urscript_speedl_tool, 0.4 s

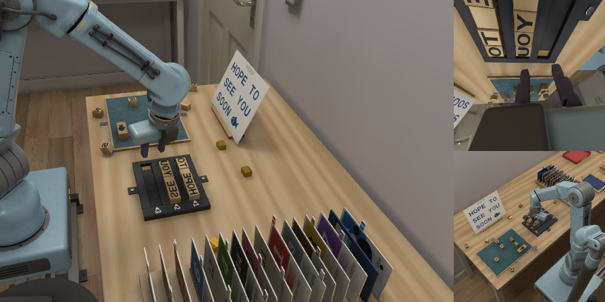R -135 574 814, -17 97 18, -80 -3 -60, 33. Camera 632, 3 58 82, 100 -5 0

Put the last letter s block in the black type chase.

speedl(in_tool([-0.131, 0.070, 0.032, -0.69, 0.11, -1.71]), a=5)
rq_move(134)
